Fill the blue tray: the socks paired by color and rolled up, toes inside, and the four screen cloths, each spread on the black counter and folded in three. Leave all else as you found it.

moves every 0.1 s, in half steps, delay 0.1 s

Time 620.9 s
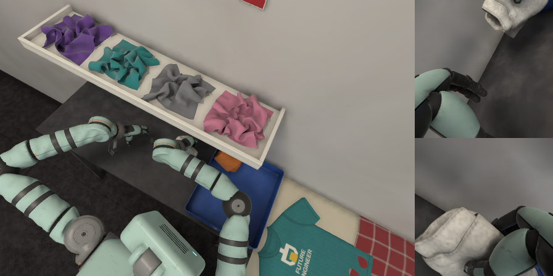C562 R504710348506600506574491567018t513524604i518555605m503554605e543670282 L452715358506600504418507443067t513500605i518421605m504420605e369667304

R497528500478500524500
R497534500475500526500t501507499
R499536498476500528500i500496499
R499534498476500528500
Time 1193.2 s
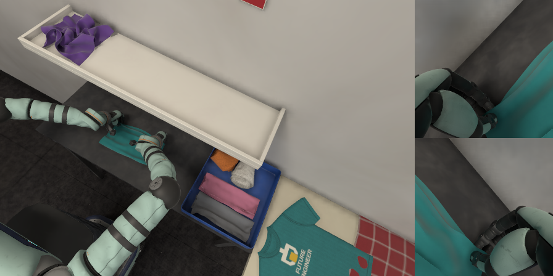C562 R473738366500600501542499591001t514535601i517548604m504550604e488653287 L423739389501600501462501408002t514465601i518452604m504449604e343670358

R498502494t501507498i500493498m500497500 L498502494i499507498m500504499
R498502494m500497499 L498502494
R496502493t501508497i500493497 L495502494
R496502493i500492497m500496499 L495502494t501492497m500503499
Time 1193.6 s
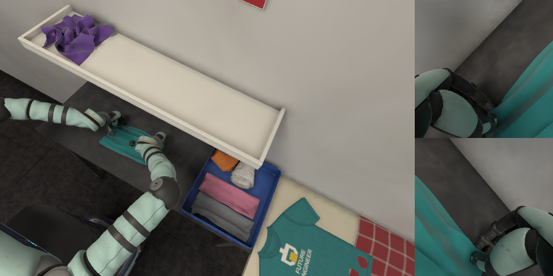C562 R473738365500600501542499591000t514536602i517548604m504549604e488652287 L422738388501600501462501408001t513465602i517452604m504451604e342670358

R498502494t501508497 L496502495i500508497
R498502494 L496502495
R498502494
Rt501509497 Lm500503499
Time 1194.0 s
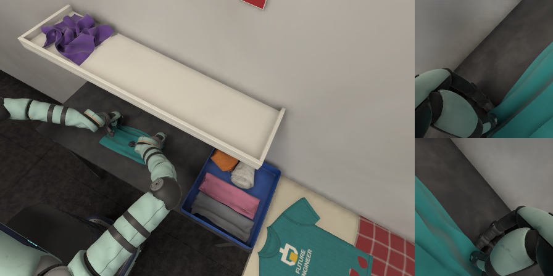C562 R473738364500600501542499591000t514536602i518547604m504548604e488652286 L422738388501600501462501408000t513465602i517452604m504451604e342670358

Lt501491497
Ri499491497
hold
Rm500496499
hold
R499500496 L499500496m500504499
R499492493503500497500t501510496m500496498 L498492494504500499500
R499484493507500496500 L496484493507500496500e494490502
R498478494509500495500e503492497 L496478493507500496500i500509497
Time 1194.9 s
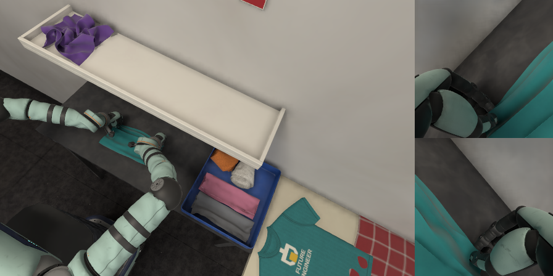C562 R473738364501600502542497591000t514536602i517547605m503546604e490651285 L422738387501600503462503408000t513464602i517452604m503452604e341669358

R497476490509500495500i500491497e506488492 L495476491510502497500t501491496
R493476482513500494500e511494488 L491474484513502494500
R492474478515500493500 L489474478515502493500
R492474478515500493500i500491496 L489474478518502493500
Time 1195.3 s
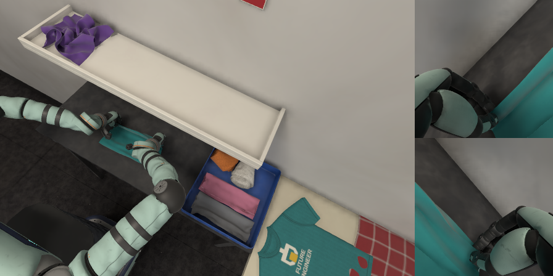C562 R472733362505599510542489590000t514536602i517547605m503546604e491649283 L421733386505599510461511409000t514465602i518453605m503452604e338667358

R493480482513500494500 L492478481513502494500
L495488491506500498500
R499496498
Rt500510496
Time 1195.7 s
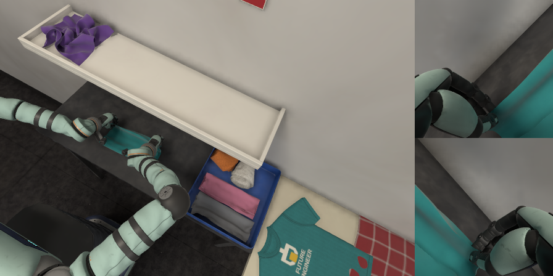C562 R471729359509598519541479589000t514536602i518546605m503545604e494649280 L419729383509598519461521410000t514465602i518453605m503452604e335667359

hold
hold
hold
hold
hold
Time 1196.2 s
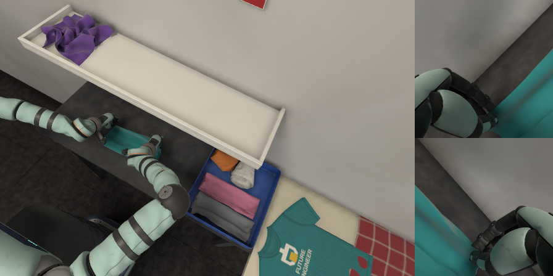C562 R471729359509598518541479589000t514536602i518546605m503545604e494649280 L419729383509598519461521410000t514465602i518453605m503452604e335667359

hold
hold
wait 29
R494498487507500496500 L494498487507500496500
R489500478515500493500 L487500475516500494500
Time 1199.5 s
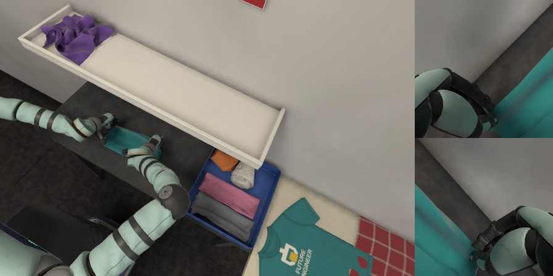C562 R471730359510597520541477589000t514536602i518546605m503545604e495650280 L419730382510597521461523411000t513464602i518453605m503452604e335668358

R488500473518500493500 L484500472518500493500
R487498475518500493500 L487500472516500491500
R488502476515500493500 L489502475515500493500
R490508479513500494500e502522499 L489506478513500494500t501491497e497518497
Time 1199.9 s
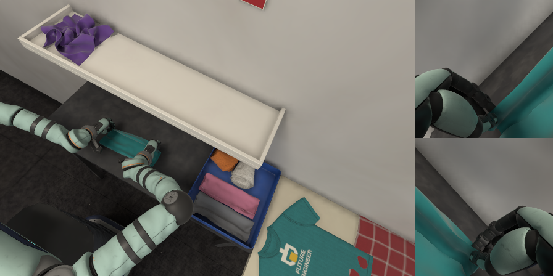C562 R468730354515593532539464585000t514536602i518546605m503545604e497655277 L416730377515593533463536415000t513464602i518453605m503452604e332673358

R490508479513500494500 L489508478512500495500
R490508479513500494500 L490508479512500495500
R490508482510500494500 L490508482512500495500t501490496m500504498
R493508485507500496500 L491508484510500497500i499509496
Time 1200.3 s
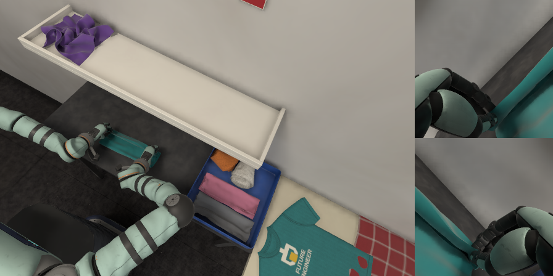C562 R467732350519590540537456581000t514536602i518546605m503545604e498659276 L415732373518590540464544418000t513464602i518453605m503452604e331676357

R493508488507500496500 L494508487507500496500
R493508488507500496500 L493508488507500496500
R495504491506500498500 L495502491506500498500
hold
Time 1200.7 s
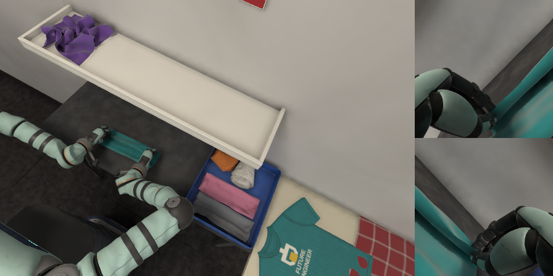C562 R465734348521587545536450579000t514536602i518546605m503545604e498664275 L413734371520587546465550421000t513464602i518453605m503452604e330681355

hold
L499498498
R502496499498500501500 L500498500498500501500i499509497
R501496502487500506500t500506498i499494498m500499500 L500496503488500505500t500495498i499506498m501502499
R503494503476500509500t499498501i499500500m500503501e496458511 L501494504476500509500t500503501i499500500m500499501e506466510
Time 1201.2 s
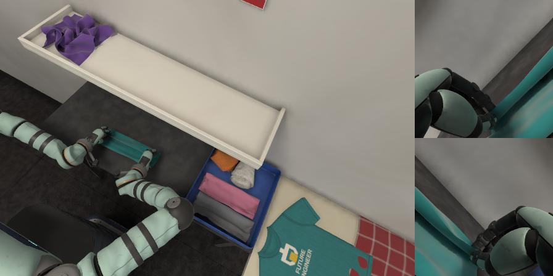C562 R466734348519589542537454581000t514536603i518546605m503545604e498663276 L414734371519589542464547419000t513464602i518453605m503452604e330680356

R502492506472500513500t499489502i499508501m500509502 L502494506472500513500t499512502i499493500m500493501
R502492506472500513500t499492502i499505501m500506502 L502492506472500513500t499510502i500495500m500496501
R502494506473500512500t499487501i500510500m500509501 L502492506473500512500t499513501i500490500m500492500
R502494506475500511500t500496500i500502500m500502500 L502494506475500511500t500504500i500497500m500498500
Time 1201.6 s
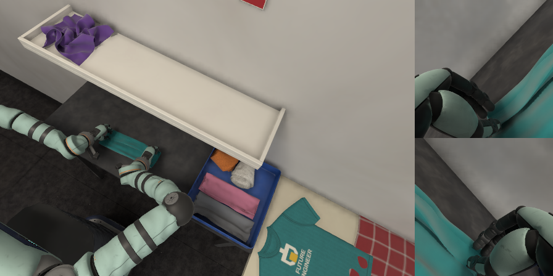C562 R466734349511597523540475588013t513527604i517553606m503553606e497654277 L414734372510597523461525412015t512474604i518447605m503447605e331673358

R502494506478500511500t500493500i500506500m500506500 L502494506476500509500t500507500i500493500m500493500
R502494506478500511500t500499500i500501500m500501500e486472514 L502494506478500511500t500502500i500498500m500498500
R504494505478500511500t500493500i500507500m500507500 L502494506478500511500t500508500i500493500m500493500e514474504
R504492505479500510500t500498500i500502500m500502500 L505492506479500510500t500503500i500498500m500498500
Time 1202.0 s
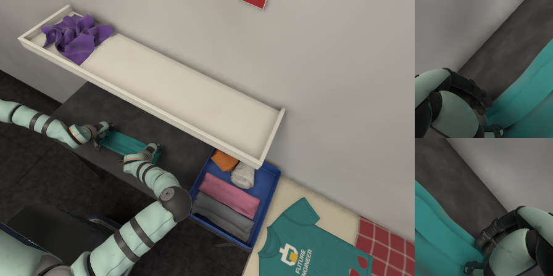C562 R466734350504600508541492591022t513522604i517556605m503557606e495649279 L414734373503600508460508409024t512479604i518442605m503442605e332669358

R504492505478500508500t500493500i500507500m500507500 L502492506479500510500t500507500i500493500m500493500
R502492506479500510500t500498500i500501500m500501500 L501494504478500508500t500502500i500498500m500498500
R501492507479502510500t500493500i500506500m500506500 L502492506479500510500t501506500i500494500m500494500
R501492504481502508500t500494500i500505500m500505500 L504492505481500508500
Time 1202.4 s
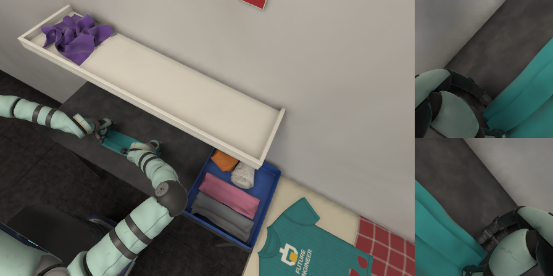C562 R467733351496600492542509590032t512517604i518562605m503562606e492644281 L415733374496600491460491409035t512484604i518437605m503437605e335665359

R501492502488500505500 L501494502488500505500
Ri500503500 Lt500502500
hold
hold
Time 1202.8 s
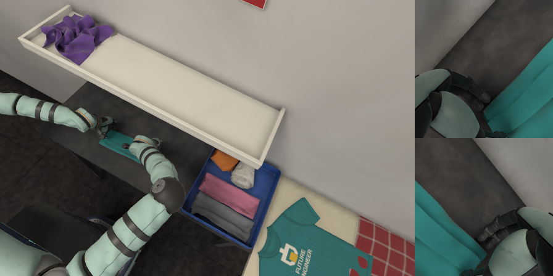C562 R467732352493598484541517589042t512512604i518567605m503567606e491643283 L415732374493598484460483410042t513488604i518433605m503433605e336663359

R497502497497500503500 L499498496496500501500
R496504495491500505500 L500502494493500504500
R495504494488500505500 L502504493493500504500
R493504495490500503500 L500502494493500504500
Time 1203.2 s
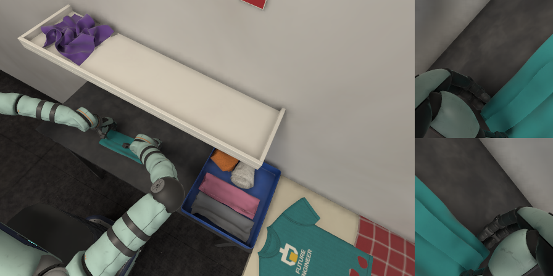C562 R467733351491597479541523588043t512512604i518567605m503567606e490643284 L416733374491598480461478411043t513488604i518433605m503433605e338664359

R495502497491500505500 L499500496
R496500495493500504500
R496500493496500501500
R494498487497500503500
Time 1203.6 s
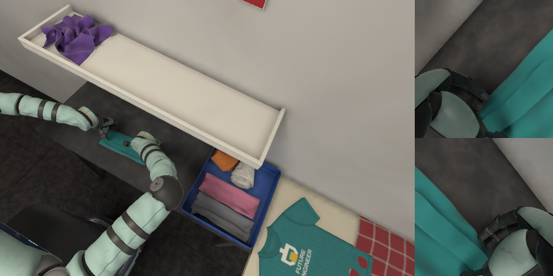C562 R466734351488596474540529587043t512512604i518567605m503567606e489644285 L416734373490597478461476411043t513488604i518433605m503433605e338664359

R491496484
R491496484498500501500
R493498485e497496503
R493498485497500500500
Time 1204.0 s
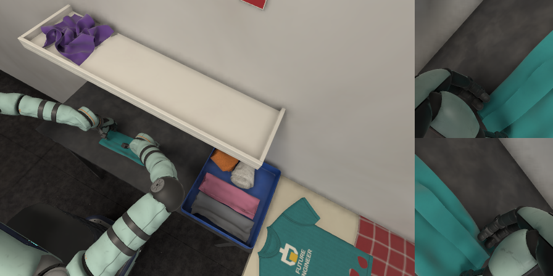C562 R464734347487595472540531586043t512512604i518567605m503567606e490643284 L416734373490597478461476411043t513488604i518433605m503433605e338664359

R491496484
R491496484498500501500
R493496485
R493498485
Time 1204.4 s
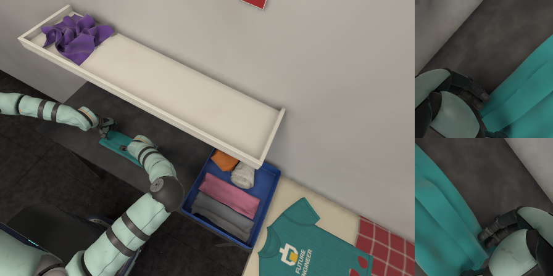C562 R462734344487595471540532586043t512512604i518567605m503567606e490642283 L416734373490597478461476411043t513488604i518433605m503433605e338664359

R493498485
R491498484
R491496484
R491496484
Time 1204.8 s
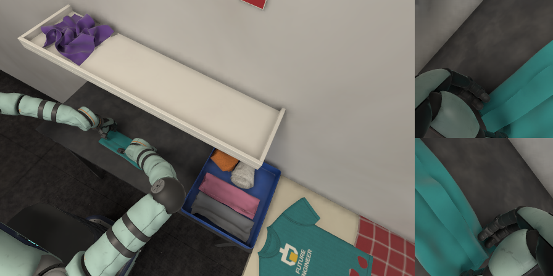C562 R461734341487595471540532586043t512512604i518567605m503567606e491641283 L416734373490597478461476411043t513488604i518433605m503433605e338664359

R494498484
R494498484
hold
hold
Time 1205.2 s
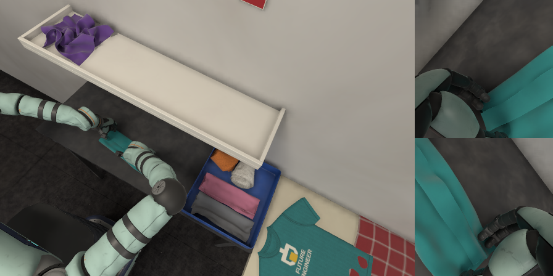C562 R460734339487595471540532586043t512512604i518567605m503567606e491640282 L416734373490597478461476411043t513488604i518433605m503433605e338664359

hold
R498500494510500494500
R496504493522500489500
R496504493528500487500
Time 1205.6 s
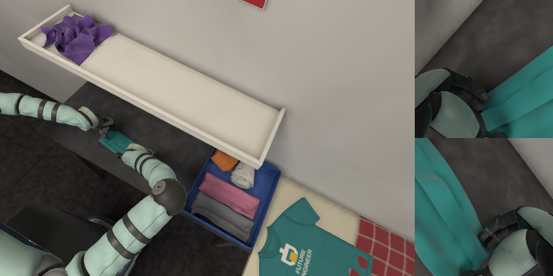C562 R460735338490597476541526588043t512512604i518567605m503567606e491640282 L416734373490597478461476411043t513488604i518433605m503433605e338664359

R495504491528500487500
R495504491528500487500
R496504493528500487500
R496504493528500487500e506530498
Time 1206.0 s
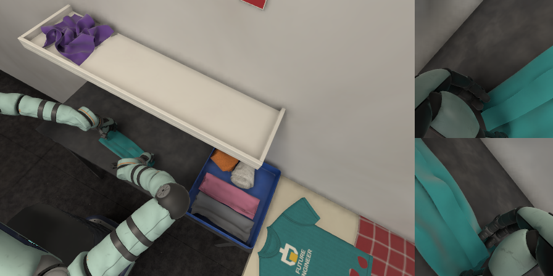C562 R460736338499600497542503591043t512512604i518567605m503567606e494644280 L416734373490597478461476411043t513488604i518433605m503433605e338664359

R496504493527500488500t500502500i500498500m500498500e504530499
R495502494518498493500t501505500i500497500
R495500494507500496500t501510499i500494499m501497499
R498500494504500499500t502515498i500491499m501495499
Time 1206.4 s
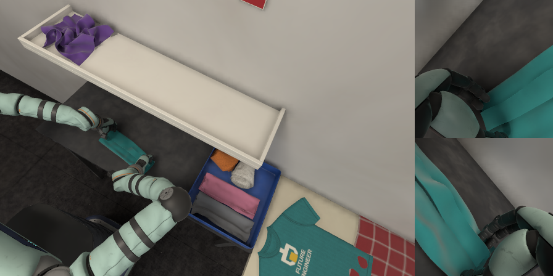C562 R459737337506599513541485590037t512515604i518564605m503565605e495649279 L415734373490597478461476411043t513488604i518433605m503433605e338664359

R498500494504500499500t502517497i500490498m500494498
R498498494t501514497i500491499m500493499
R498498494503500497500t500509498i500493499m500494499
R496498493503500497500i500495499m500495500
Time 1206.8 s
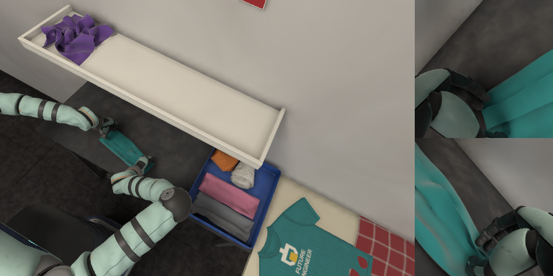C562 R459737336507599516541483589013t514531602i518555604m504558604e495650279 L416734373490597478461476411043t513488604i518433605m503433605e338664359

R496496493503500497500t499489503i500504501m500501501
R496496495i500506502
R497498497502500499500
Rm500501501
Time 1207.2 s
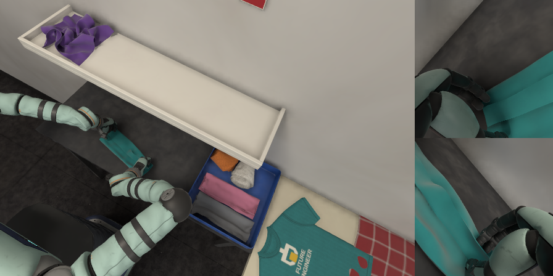C562 R458737336509598518541480589022t513524604i518558605m504558605e496652279 L416734373490597478461476411043t513488604i518433605m503433605e338664359

Rt500496501
Rt500496501
Rt500495501
Rt500494501m500501500
R500496497491500505500
R500494497481500508500t500493501i500501500
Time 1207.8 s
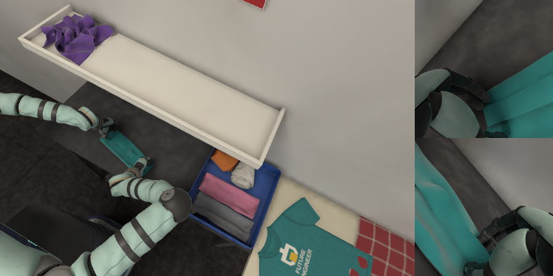C562 R458737335508598517541481589024t513522604i518558606m504559605e496652279 L415734373490597478461476411043t513488604i518433605m503433605e338664359

R502492499478500511500
R500490500478500511500t500498500i500502500m500501500e491466505
R500490500478500511500t500501500
R499490498478500511500i500502500m500502500
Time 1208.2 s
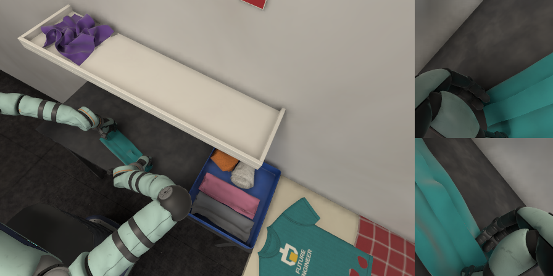C562 R458736335499600498542502591031t513516605i518560606m503560605e494644279 L416734373490597478461476411043t513488604i518433605m503433605e338664359

R499490496479500510500
R498490494481500508500t500500499m500502500
R496490493481500508500i500501500
R495488494482500507500t500499500
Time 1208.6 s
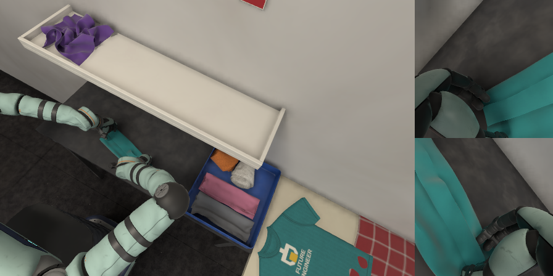C562 R458734334492598483541519589032t513517604i518562606m503562606e493639280 L416734373490597478461476411043t513488604i518433605m503433605e338664359

R494490490485500507500t500498500i500501500m500501500
R493492485487500506500t500498500i500502500m500502500
R491494484488500505500
R491494484491500505500t500498500
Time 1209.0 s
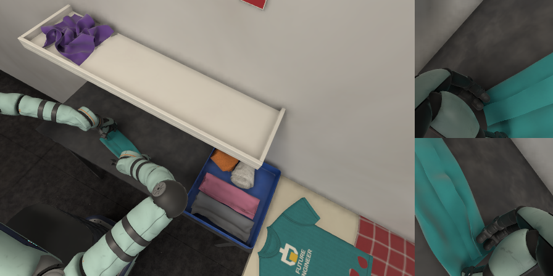C562 R456733331488595473540530587035t513515604i518563606m503563606e492637280 L416734373490597478461476411043t513488604i518433605m503433605e338664359

R490496482t500499500
R490498479t500499500i500501500m500501500
R489498478t500499500
R488498479i500501500m500501500
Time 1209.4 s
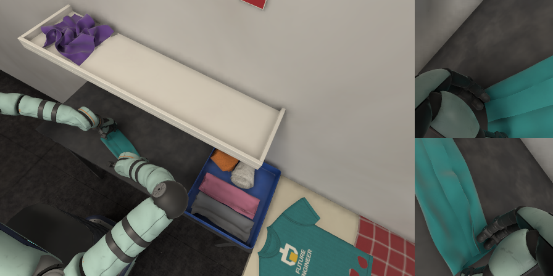C562 R454733327486595471539532586037t513514604i518564606m503564606e492636279 L416734373490597478461476411043t513488604i518433605m503433605e338664359

R488498479t500499500m500501500
R489500481t500499500
R494498487
hold
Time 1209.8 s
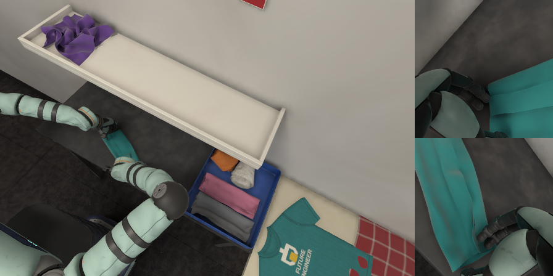C562 R452733324487595471539532586039t513514604i518565606m503565606e493636279 L415734373490597478461476411043t513488604i518433605m503433605e338664359

hold
R499498498
L499496498502502499500t500501500m500499500
L497490497507510496500
L497482497512518493500i500499500
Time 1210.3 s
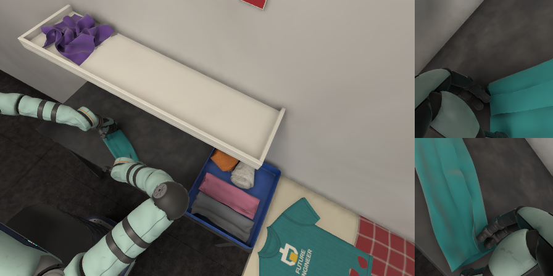C562 R452733323486595471539532586039t513513604i518565606m503565606e493636279 L416733373491597479459477412043t513488604i518433605m503433605e338664359

L495480497516522491500
L495482497516522491500t500501500m500499500
L502490496511524491500i500499500
L509498495509526492500t500501500i500499500m500499500
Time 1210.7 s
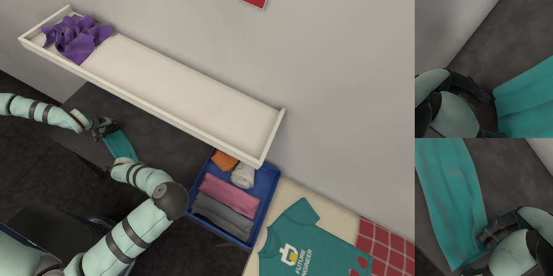C562 R452733323486595471539532586039t513513604i518565606m503565606e493636279 L415730373495600492442491419045t513489604i518432605m503432605e331664359

L510502494509526492500
L510502494508526491500t500501500i500499500m500499500
L510502494509526489500
L508502494509526489500t500502500i500498500m500499500
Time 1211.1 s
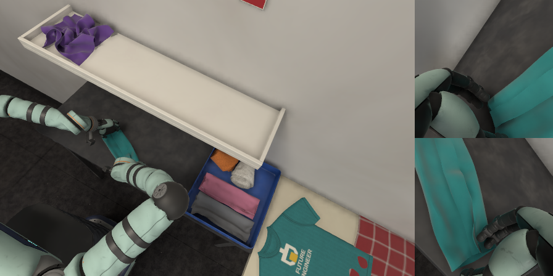C562 R452733323486595471539532586039t513513604i518565606m503565606e493636279 L418731373500600499428499431046t513490604i518431605m503431605e329666359

L508500494508526491500m500499500
L509502495506526492500
L506508495503516495500
L503512497
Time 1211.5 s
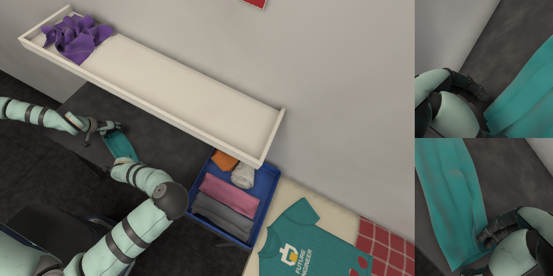C562 R452733323486595471539532586039t513513604i518565606m503565606e493636279 L420732372506600504416507446049t513491604i518430605m503430605e326668358

L500514497
L499516498
L499514498
R499498498499502498500 L499512498
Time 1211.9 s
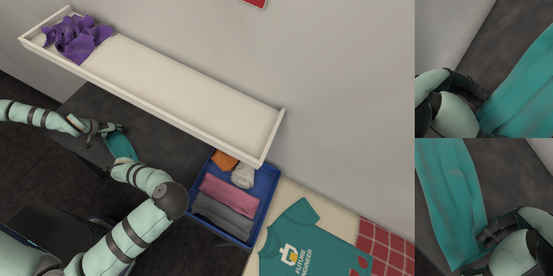C562 R452733323486595471539532586039t513513604i518565606m503565606e493636279 L420737372507600504416508446049t513492604i518430605m503430605e327671357

R497496497499506498500e489492509 L500508497
R495494497500510500500e491490508
R495492497500514500500e494498505 Le505498503
R495494497500514500500e498502504 L499500498
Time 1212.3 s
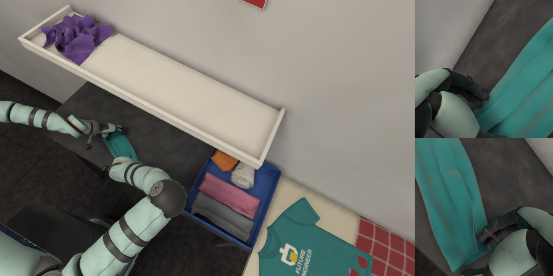C562 R451733323485595471544532584039t513513604i518565606m503565606e491635280 L420738372507600504416508446049t512492604i518430605m503430605e327672357

R493494495500512500500 Lt501500501
R491496492500508500500
R489496491500508500500 L499500498502500499500
R488498489500508500500
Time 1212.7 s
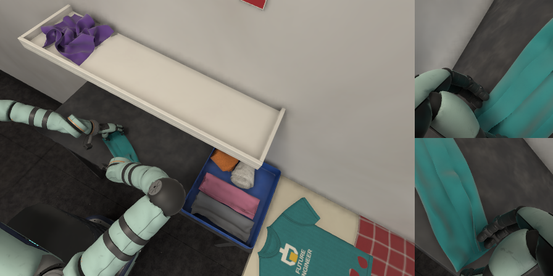C562 R450732322483595473551532580039t513513604i518565606m503565606e490634281 L420737372507600504416508446049t513492605i518430605m503430605e327671358

R487498490500508500500
R487498490500506500500
R488500489500504500500
R489502491500504500500
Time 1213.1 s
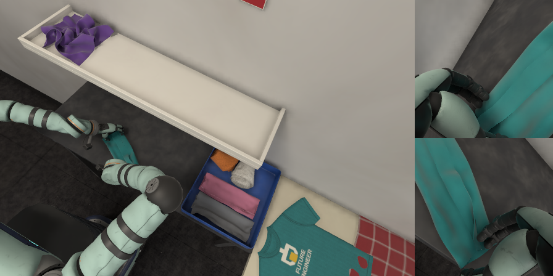C562 R447732320481595474555532577039t513513604i518565606m503565606e489634282 L420737372507600504416508446049t513492605i518430605m503430605e327671358

R489502491500504500500
R488502489i500501500
R488502489500502500500
R491502489500504500500
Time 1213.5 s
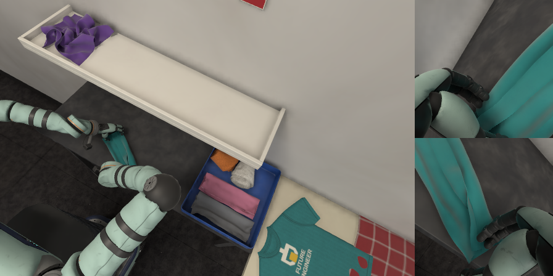C562 R444733318481595474557532576039t513513604i518565606m503565605e488634283 L420737372507600504416508446049t513492605i518430605m503430605e327671358

R495500494 Lt501500499
hold
R499498498
hold
R500496497502498499500
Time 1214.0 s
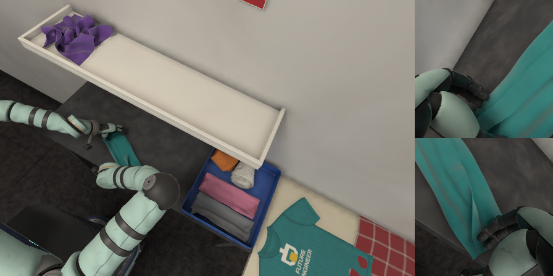C562 R443734317480595474558532575039t513513604i518566606m503565606e487635284 L420738372507600504416508446049t513492604i518430605m503430605e327672358

R500484497509490495500 Lt501499501
R502472496517482489500t500499500i500501500m500501500
R503466495520478486500
R502468496521476488500
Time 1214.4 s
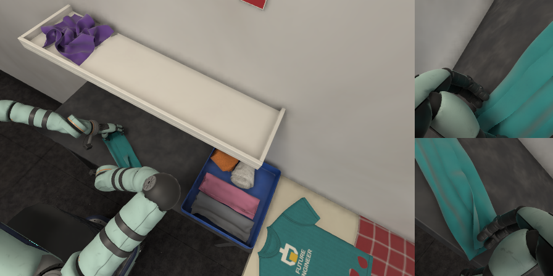C562 R444731317486597480554525581040t513513604i518566606m503565606e487633283 L420737372507600504416508446049t513492604i518430605m503430605e327672358

R500478506522476492500t500499500m500501500
R497490515520474496500i500501500
R498496520520474499500e518516487 Lt500499500
R500496518523474499500t500499500m500501500e521516485
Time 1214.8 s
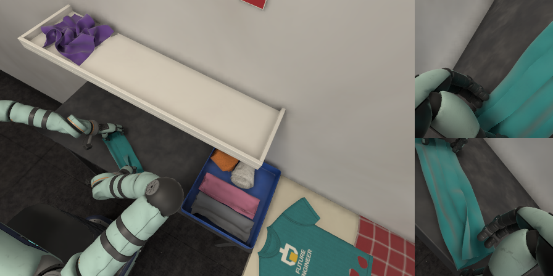C562 R444726320496600495536506593042t512512604i518567606m503567606e491633280 L420737372507600504416508446049t513492605i518430605m503430605e327671358

R500496518523474499500e524520482
R497498518520474499500
R498494520522474498500
R500496518523474499500t500499500i500501500
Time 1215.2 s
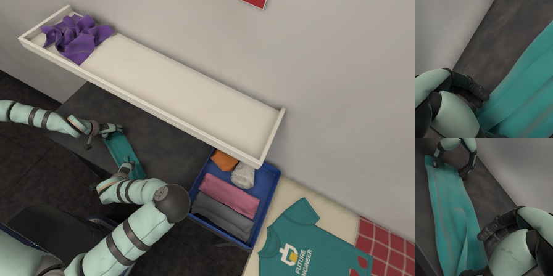C562 R444726325496599511517490598043t512512604i518567606m503567606e496637276 L420737372507600504416508446049t512491604i518430605m503430605e327671358

R500496521521474500500 Lt501499500
R500496521521474500500m500501500
R498496520521474500500
R500496518521474500500t500499500i500501500e516518481
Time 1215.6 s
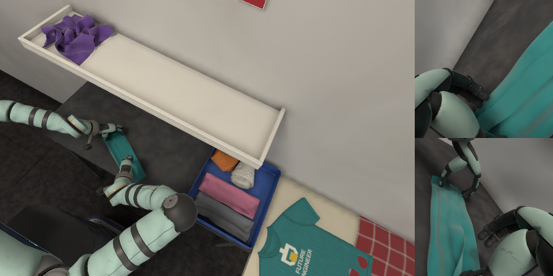C562 R444725330494597524499476597044t512511604i518568606m503568606e499641272 L420737372507600504416508446049t512491604i518430605m503430605e327671358

R501496520523472499500
R498496520523472499500m500501500
R498496520520474499500 Lt501500500
R500498518520476499500
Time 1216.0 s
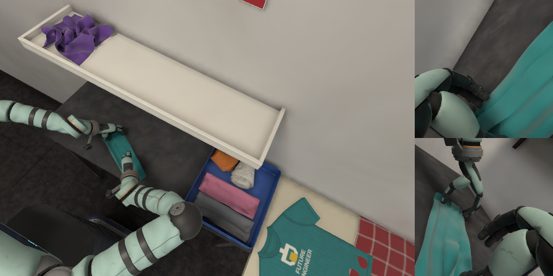C562 R444725335488592537479461590045t512510604i518569606m503568606e503646268 L420737372507600504416508446049t512491604i518430605m503430605e327671358

R499508514517480501500
R496516508514486504500 Lt502500501
R494520505512490505500
R493520504509490505500
